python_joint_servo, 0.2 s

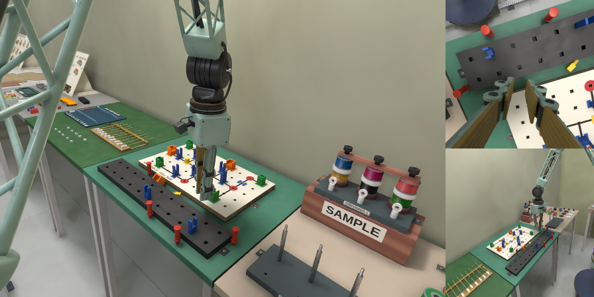R joints -21 27 126 0 26 46, 579 215 81, 1 1 -100, 43 90 1, 24. Torso joints 57. Base. Camera 103 -249 530, 69 58 -43, 67 -74 7
arm.servo_j([-0.371, 0.478, 2.207, 0.008, 0.446, 0.804])
arm.gripper.move(0.024)
torso.move(0.057)
base.move(0.000, 0.000, 0.000)

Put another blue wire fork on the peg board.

arm.servo_j([-0.362, 0.449, 2.274, 0.010, 0.421, 0.636])
